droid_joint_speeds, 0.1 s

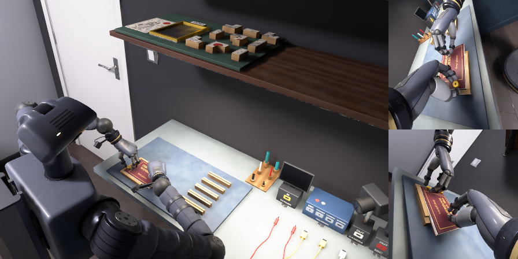R joints 51 25 -80 111 13 -33 44, 460 130 55, 29 47 -84, 43 72 55, 3, tips 15 38 124, 23 56 126, 6 56 125, -10 40 66, -22 39 59. L joints 90 78 -108 121 95 -40 -25, 420 252 52, 0 0 -100, -49 87 0, 22, tips 15 -28 124, 24 -65 125, 6 -65 125, -10 -41 65, -21 -39 59. Torso joints 658. Base. Camera -145 -678 1002, 60 56 -57, 69 -72 3

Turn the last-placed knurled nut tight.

[0.00, -0.01, 0.00, -0.01, 0.00, 0.00, 0.00, 0.87, 0.005, -0.012, 0.001, 0.000, 0.000, 0.000, 0.000, 0.000, 0.000, 0.000, 0.000, 0.000, 0.000, 0.000, 0.000, -0.14, 0.10, 0.04, 0.40, -1.62, -0.03, 2.36, 0.77, 0.000, 0.000, 0.000, 0.000, 0.000, 0.000, 0.000, 0.000, 0.000, 0.000, 0.000, 0.000, 0.000, 0.000, 0.000, 0.000, 0.000, 0.000, 0.00]
